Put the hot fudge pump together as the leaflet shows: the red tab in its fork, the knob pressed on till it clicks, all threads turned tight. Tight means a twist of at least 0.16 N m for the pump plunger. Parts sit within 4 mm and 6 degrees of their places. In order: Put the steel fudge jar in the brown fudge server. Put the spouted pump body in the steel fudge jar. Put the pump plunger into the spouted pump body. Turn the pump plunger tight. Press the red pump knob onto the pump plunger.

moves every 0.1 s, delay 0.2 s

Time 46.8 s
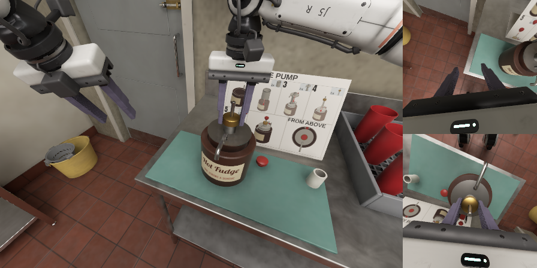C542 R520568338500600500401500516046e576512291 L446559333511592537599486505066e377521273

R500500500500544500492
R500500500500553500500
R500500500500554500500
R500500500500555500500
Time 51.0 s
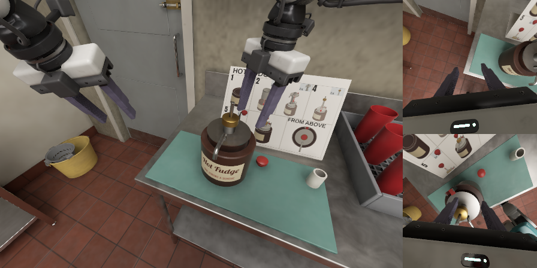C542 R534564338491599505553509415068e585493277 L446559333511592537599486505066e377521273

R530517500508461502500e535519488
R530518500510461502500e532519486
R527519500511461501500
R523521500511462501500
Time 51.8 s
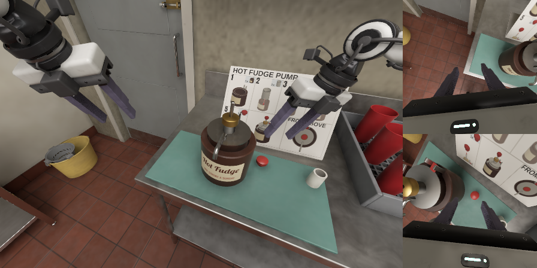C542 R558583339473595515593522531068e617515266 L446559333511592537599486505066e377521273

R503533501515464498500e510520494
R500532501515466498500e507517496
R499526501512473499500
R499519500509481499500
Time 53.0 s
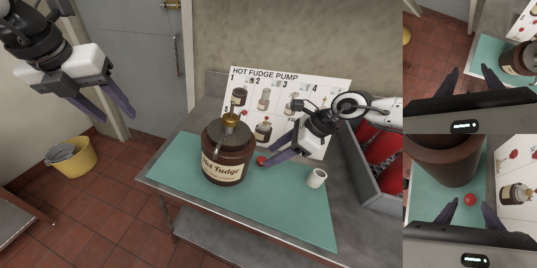C542 R557608340463591519546500589068e622530265 L446559333511592537599486505066e377521273

R493515504501500501460
R497509502501500500460
R499504500500500500460
R499501500500500500460
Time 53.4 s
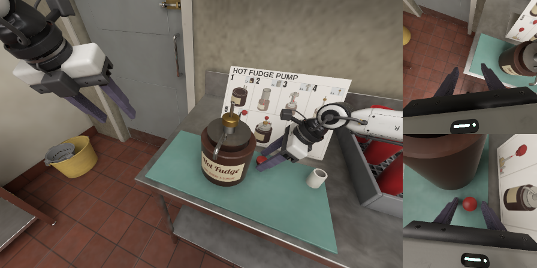C542 R554616342462590520546500589068e619533268 L446559333511592537599486505066e377521273

R500500500500500500460
hold
R500500500
hold
hold
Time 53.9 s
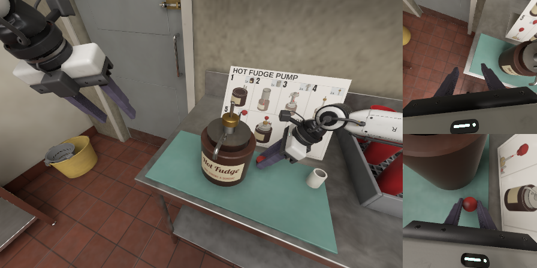C542 R554617342462590520546500589040e619534269 L446559333511592537599486505066e377521273

R500488500
R499475500500501500500
R497461500500505499500e500479497
R495451500499508499500e499473496
R494444500499510499500
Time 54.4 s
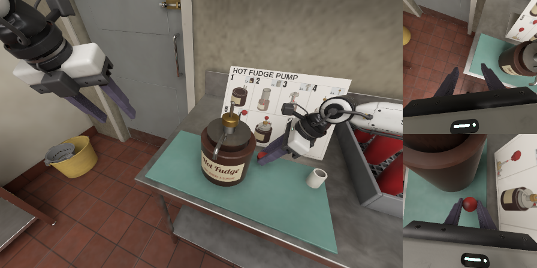C542 R553609342463591521548500588040e619532268 L446559333511592537599486505066e377521273

R493443500498511499500
R493443500499511499500
R492443500499511499500
R492442500499512500500e489470498
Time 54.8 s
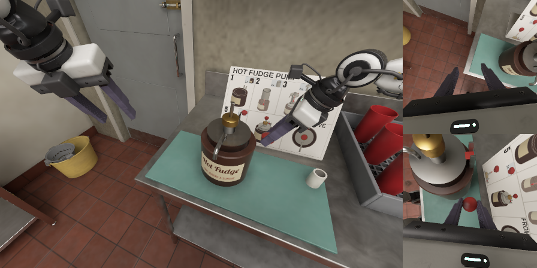C542 R551584342468591525562500579040e618520266 L446559333511592537599486505066e377521273

R491443500500512500500
R488444499500513500500
R483447499500515500500
R471457498501517500500
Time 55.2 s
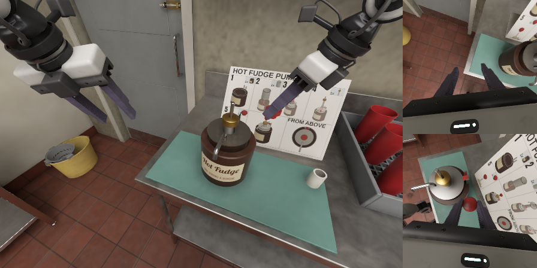C542 R547559342474592530575500566040e614507265 L446560333511592537599486505066e377521273

R461471497501517500500e467469505
R456491497501516500500
R456507497502514501500
R465513497502510501500
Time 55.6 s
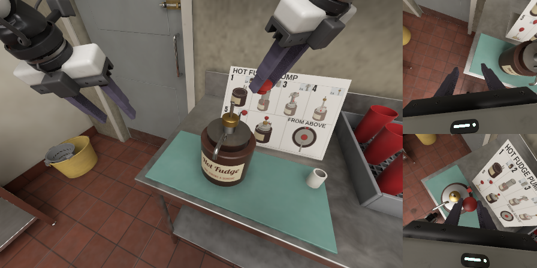C542 R530542341484591537591499542040e598491268 L446559333511592537599486505066e377521273

R477511497501506501500
R488506499
R497503500500500501500
hold
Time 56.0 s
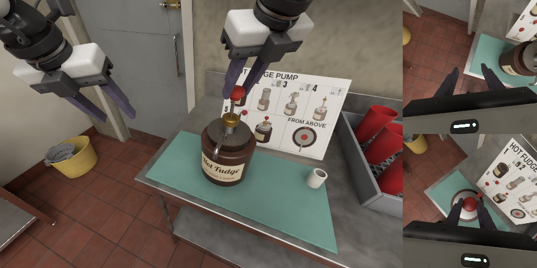C542 R519547339487591541595499532040e591489270 L446559333511592537599486505066e377521273

hold
hold
R500502500
R500504500
R500505500
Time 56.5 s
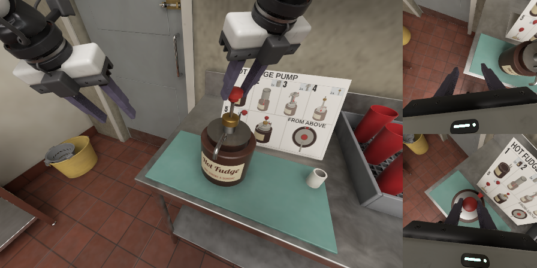C542 R519547340486590540595500532040e591489271 L446559333511592537599486505066e377521273

R500505500
R500506500
R500506500
R500506499
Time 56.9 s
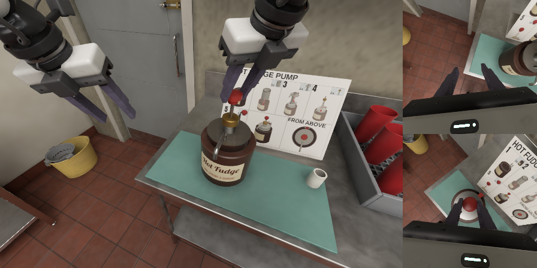C542 R519549340486590540595500532040e591489271 L446559333511592537599486505066e377521273

R500505499
R500505500
R500506500
R500509500
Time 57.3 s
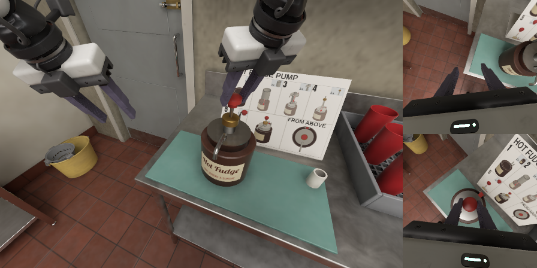C542 R519552340486590541595500532040e591490271 L446559333511592537599486505066e377521273

R500511500
R500513499
R500515499
R500500500498500500500
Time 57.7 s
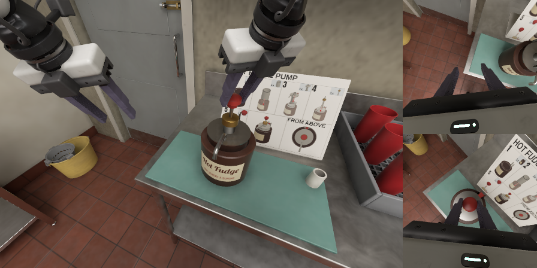C541 R519552340486590542595500532040e592490272 L446559333511592537599486505066e377521273

hold
hold
hold
hold
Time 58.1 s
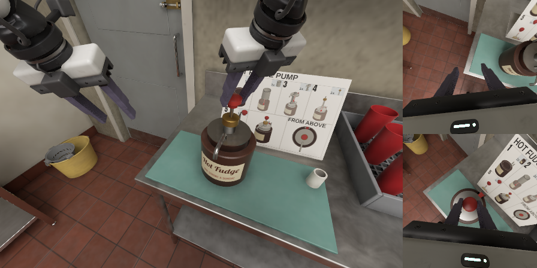C542 R519552340486590541595500532040e592490271 L446559333511592537599486505066e377521273

hold
R500499499
R500497499499500500500
hold
hold
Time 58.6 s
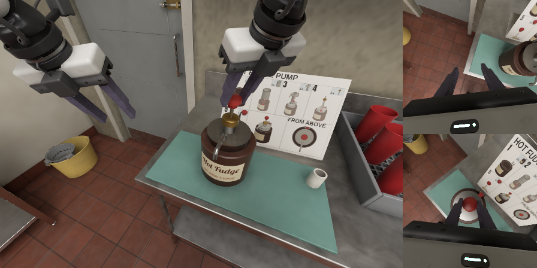C542 R519552339486591540595500532040e591490271 L446559333511592537599486505066e377521273

hold
R500500499
hold
hold
hold
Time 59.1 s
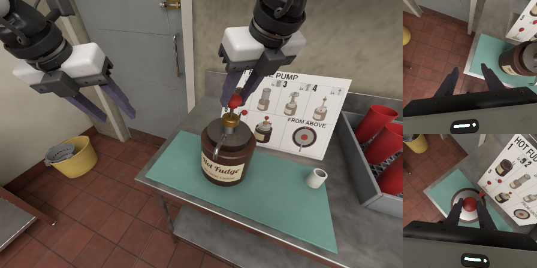C542 R519552339486591540595500532040e591490272 L446559333511592537599486505066e377521273

R500500500500500500528
hold
hold
hold
hold
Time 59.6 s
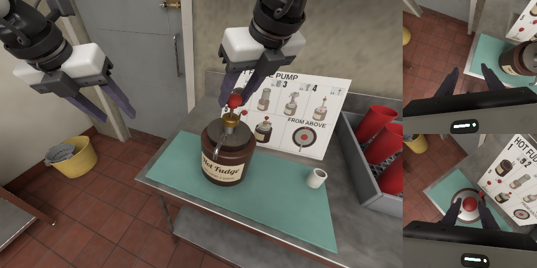C542 R519552339486591540595500532069e591490272 L446559333511592537599486505066e377521273

hold
R501495497
R503482492
R509473485501500500522
R521473476
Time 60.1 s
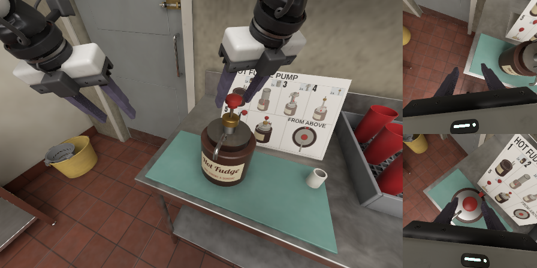C542 R519550338486591540595500532068e592489270 L446559333511592537599486505066e377521273

R533480469501500500500
R542488467502500501500
R542495469502500501500e541511463
R533499476502500500500
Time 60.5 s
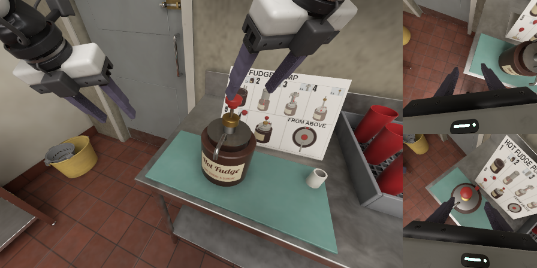C542 R528540329486590542595500532090e601488262 L446559333511592537599486505066e377521273

R521500484
R509500493
hold
hold
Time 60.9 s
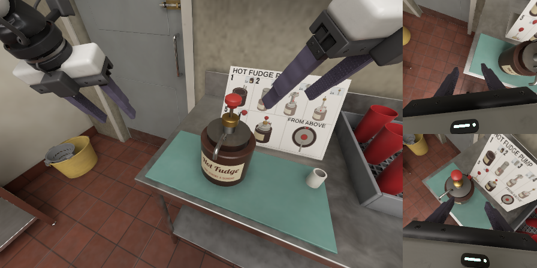C541 R542538319485588545595500532090e615493249 L446559333511592537599486505066e377521273

hold
hold
R501500501
hold
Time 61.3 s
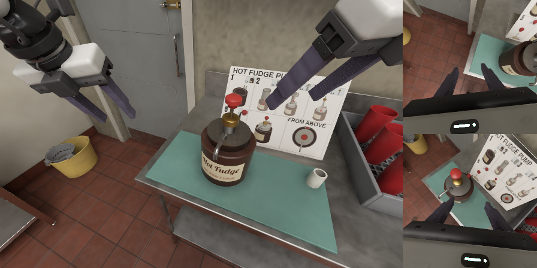C542 R543538318485588545595499532090e616493249 L446559333511592537599486505066e377521273

hold
hold
hold
hold
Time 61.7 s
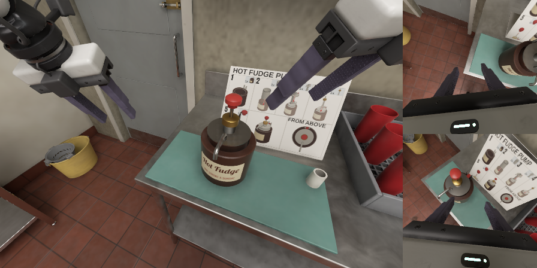C542 R543538318485588545595499532090e616493249 L446559333511592537599486505066e377521273

hold
hold
hold
hold
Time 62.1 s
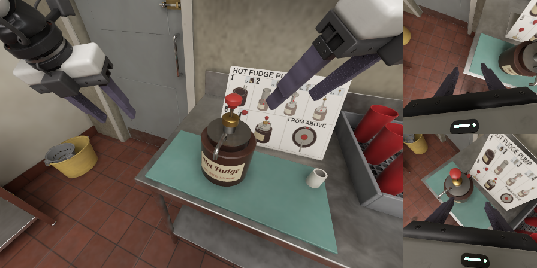C542 R543538318485588545595499532090e616493249 L446559333511592537599486505066e377521273

hold
hold
hold
hold
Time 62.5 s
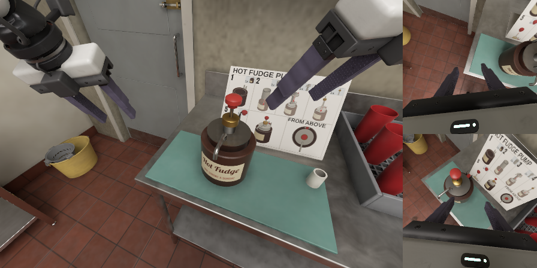C542 R543538318485588545595499532090e616493249 L446559333511592537599486505066e377521273

done
